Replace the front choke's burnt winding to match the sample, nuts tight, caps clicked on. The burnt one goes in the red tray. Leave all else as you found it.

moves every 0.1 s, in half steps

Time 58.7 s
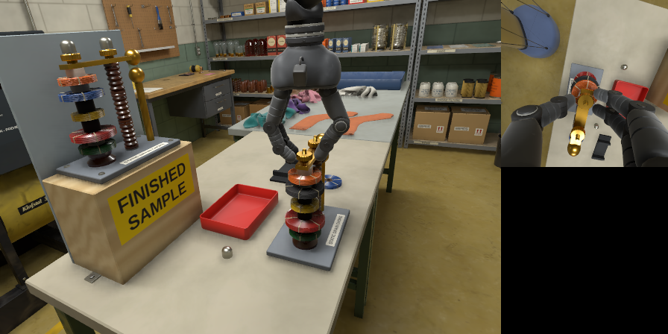C524 R524555381500600500407500537030t500473677i515525678m485525678e615434430

R500498496500550500500
R502498498500520500500
hold
hold
hold
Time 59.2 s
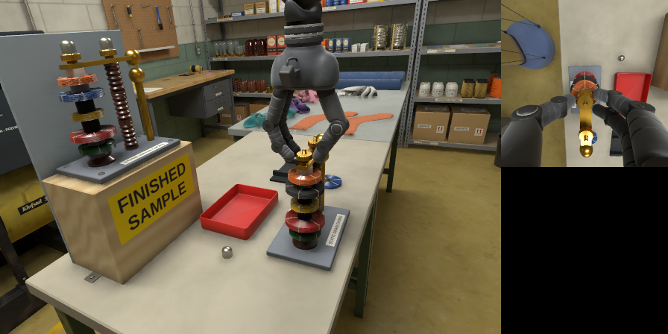C524 R524556381500600500414500551030t500473677i515525678m485525678e614435430

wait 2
R504496498
hold
R504498498
hold
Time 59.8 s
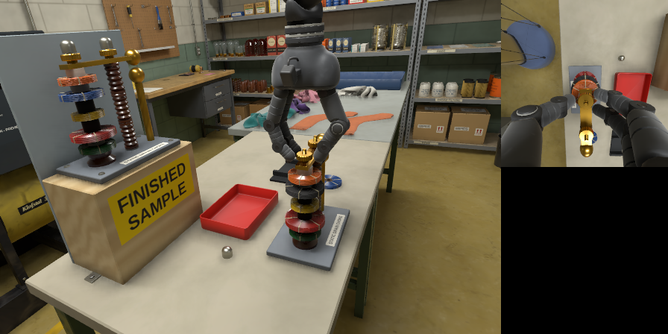C524 R524556381500600500414500551030t500473677i515525678m485525678e615435430

hold
Rt500506500i500496501m500494500
R502496498
R502496498500496500500t500506500i500495500
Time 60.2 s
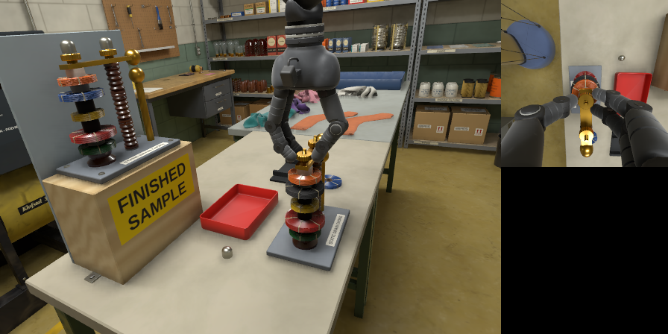C524 R524556381500600500414500551023t500477677i515523679m485522678e615435430

R502496498500492500500i500494500m500494500
R502496498500486500500t500501499i500497499m500499499
R502496498500476500500t500507497i500496498m500495498
R502498498500452500500t500513495i500493497m500492497
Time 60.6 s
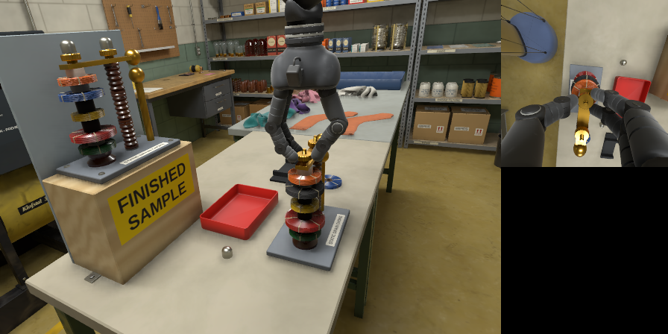C524 R524556381500600500407500536018t500478677i515519678m485519678e615435430

R502496498500430500500t500516494i500489496m500489496
R502496498500416500500
R502496498500408500500m500489496
R500496498500406500500
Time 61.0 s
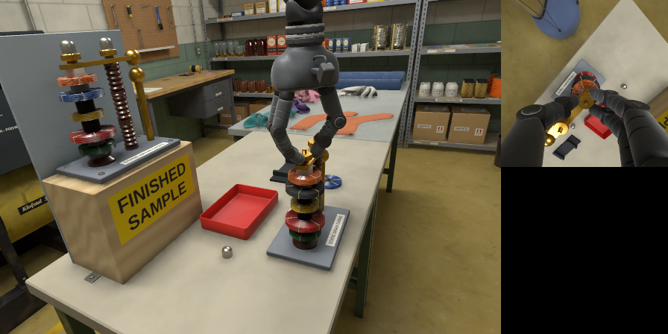C524 R524556382500600500404500473016t500480676i515518678m485519678e615433429

R500496498500404500500i500491497
R500494498500404500500
R500496498500404500500
R500496496500404500500
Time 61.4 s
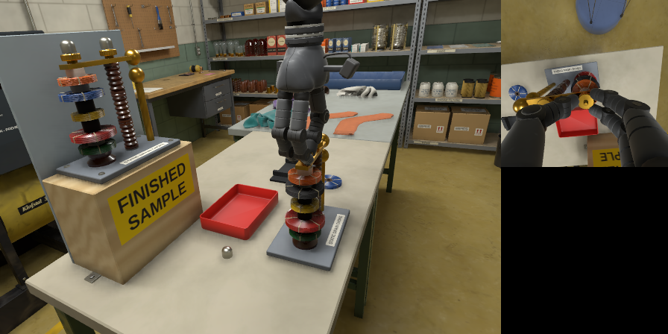C524 R524556382500600500439500421016t500479676i515518678m485518678e615430427

R500494496500404500500
R500496496500404500500
R500496496500404500500
R500494496500404500500
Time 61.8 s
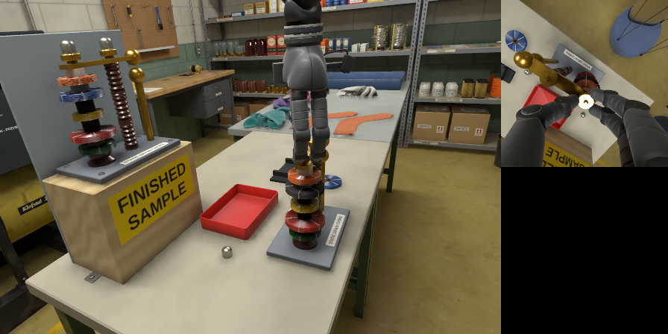C524 R523556382500600500515500401016t500479676i515518678m485518678e615427426

R500496494500404500500
R502496494500404500500
R502494494500404500500
R502494494500404500500
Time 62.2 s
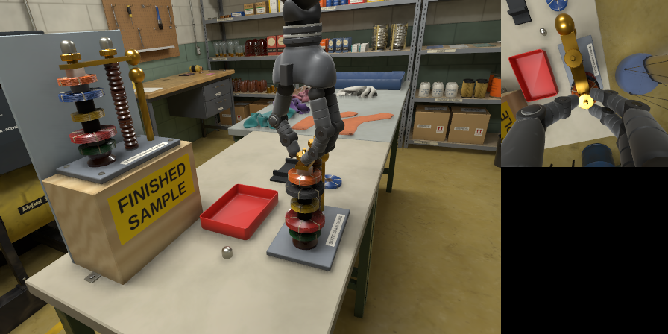C524 R523556382500600500577500436016t500479676i515518678m485518678e614424423

R502496494500406500500
R502496494500404500500
R504494494500404500500
R504496494500404500500
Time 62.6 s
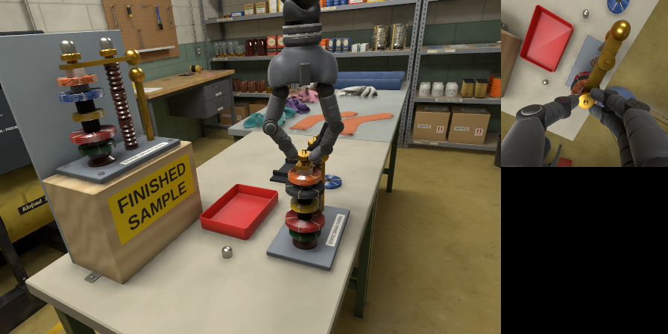C524 R523556381500600500600500503016t500479676i515518678m485518678e614421421

R504496496500404500500
R504494496500404500500
R504496496500406500500
R504496496500404500500
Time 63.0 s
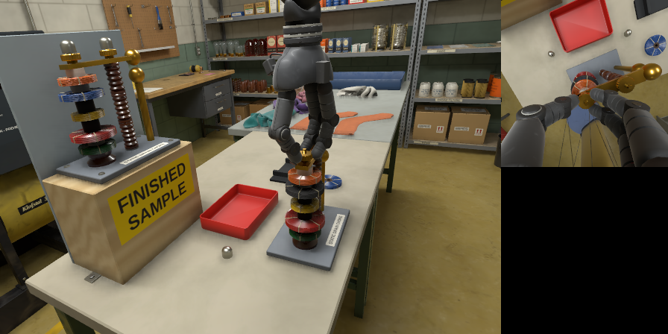C524 R523556381500600500573500568016t500480676i515518678m485518678e613418419

R504494496500404500500
R504496496500404500500
R504496498500406498500
R504494498502404498500
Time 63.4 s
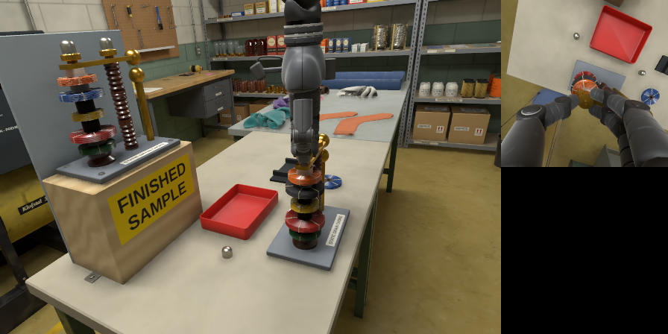C524 R523556381500600500510500600016t500480676i515518678m485518678e613414416

R504496498500404500500
R504496498500408500500
R504494500500420500500
R502496498500438500500
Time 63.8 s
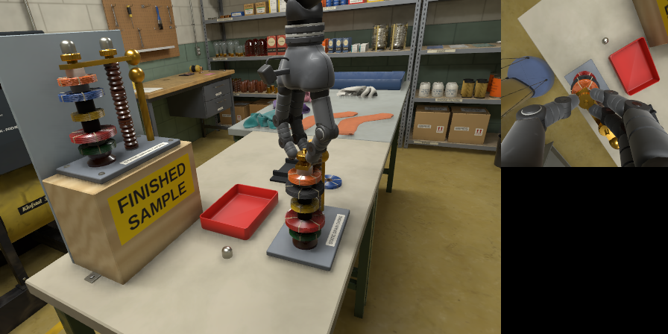C524 R524556381500600500448500585016t500480676i515518678m485518678e613411413

R502496498500466500500
hold
hold
R502496498500502500500t500513495i500492497m500490497
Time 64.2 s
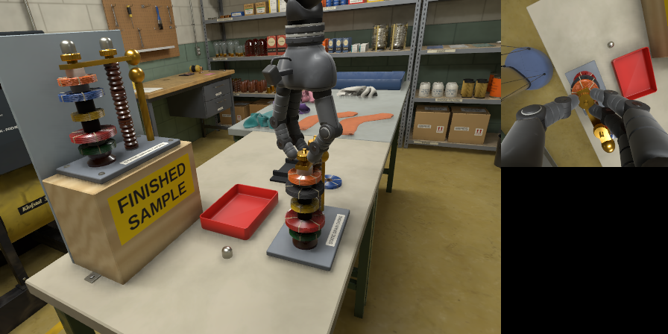C524 R524556381500600500440500580016t500480676i515518678m485518678e613411413

R502496498500504500500t500506498i500496499m500496499
R502496498500510500500t500499500i500501500m500501500
R502496498500518500500t500498500i500502500m500502500
R502496498500540500500t500497500i500503500m500503500
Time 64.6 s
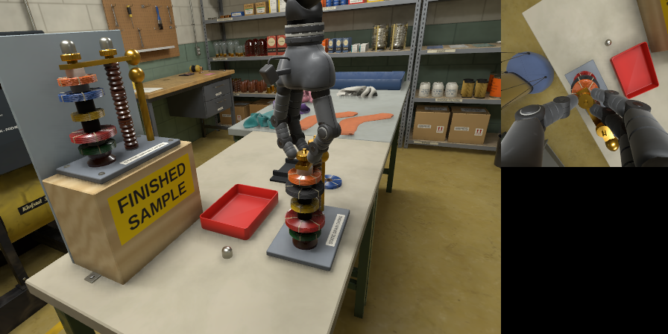C524 R524555381500600500450500586021t500477677i515520678m485521678e613411413

R502496498500562500500t500497500i500504500m500503500
R502496498502578502500t500496500i500505500m500504500
R500498496502588502500i500504500
R500498496500592500500
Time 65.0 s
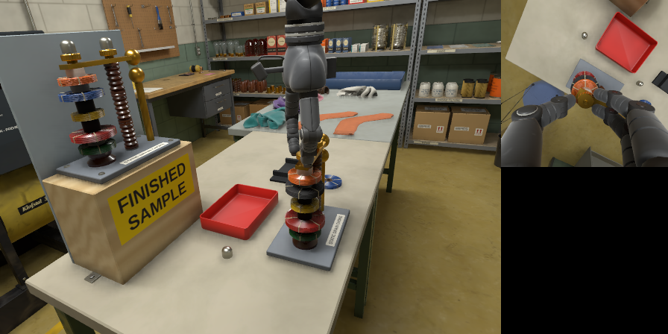C524 R523555381500600500508500600029t500473677i515525678m485525678e613413415

R500498498500594500500i500501500
R502498498500594502500
R502496498500594502500
R502496498500594500500
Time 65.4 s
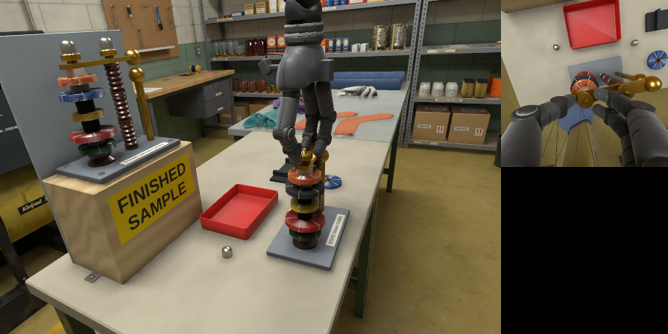C524 R523555381500600500565500576030t500473677i515526678m485525678e614417418

R500496498500592500500
R500498498502594500500
R502498498502592500500
R502498498500594502500
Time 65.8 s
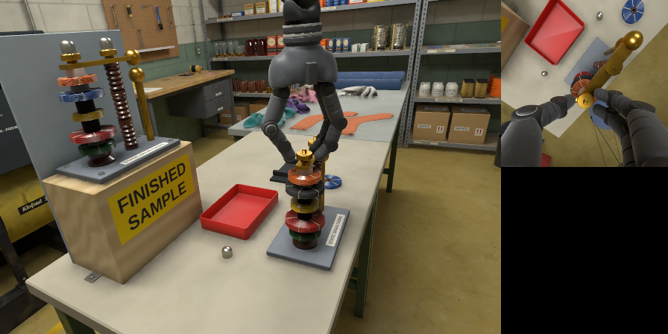C524 R523555381500600500600500507030t500473677i515526678m485525678e613420421

R502496500500594502500
R504496500500594500500
R502496498500594500500
R502498498500594500500
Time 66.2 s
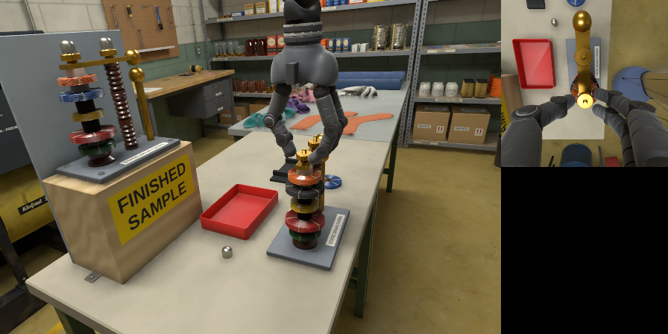C524 R523555382500600500580500440030t500473677i515526678m485525678e614424423

R502498498502594500500
R504498498502592500500
R504496498500594502500
R504496498500592502500
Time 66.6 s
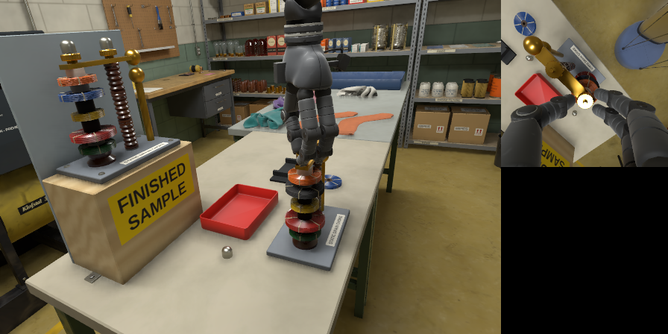C524 R523555382499600500521500402030t500473677i515526678m485525678e615427426

R504496498500592500500
R502498496500594500500
R502498496500594500500
R504498496500592500500
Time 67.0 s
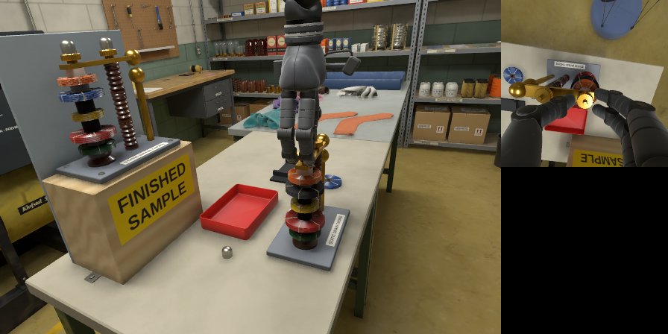C524 R524555382500600500453500412030t500473677i515526678m485525678e615429427

R504498496500594500500
R504496496500594500500
R504496498500592502500
R504498496502592502500
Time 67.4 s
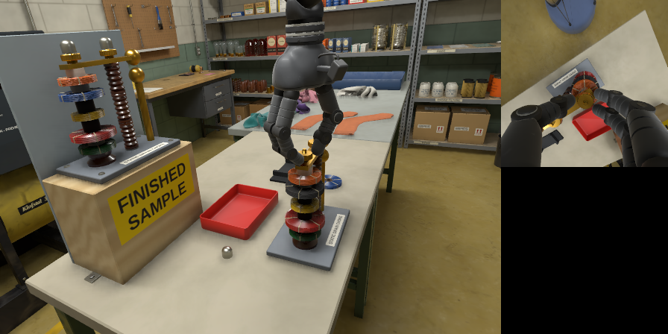C524 R524555382500600500407500464030t500473677i515526678m485525678e616432429

R504498496500592500500
R500496496500594500500
R500496496500590500500
R502498496500580500500
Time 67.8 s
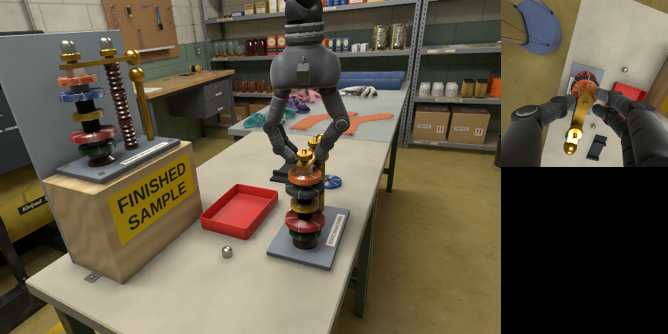C524 R524555381500600500405500531030t500473677i515526678m485525678e615434430

R504498496500566502500
R502496498500536502500
R502496498
hold
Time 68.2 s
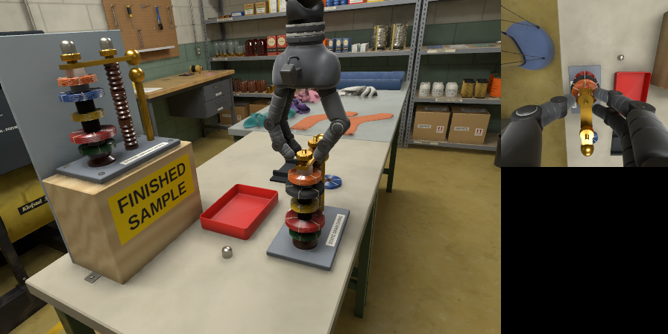C524 R524555381500600500414500552030t500473677i515526678m485525678e615435431

R502498496502500500500
hold
R502496498500500500500
R502496498t500505500i500495500m500494500
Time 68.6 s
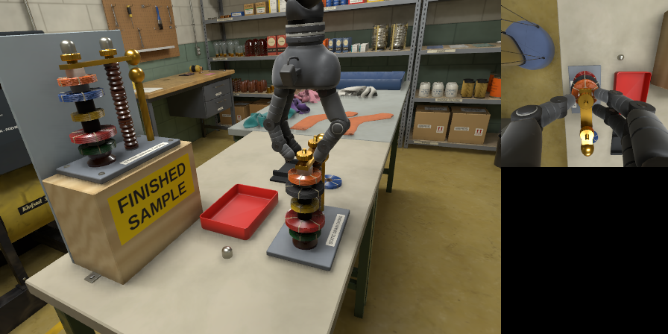C524 R524555381500600500415500552030t500473677i515526678m485525678e615435430

hold
R502496498500498500500t500505500i500495500m500494500
R502496498500496500500t500502500i500495500m500499500
R502498498500492500500t500500499i500495500
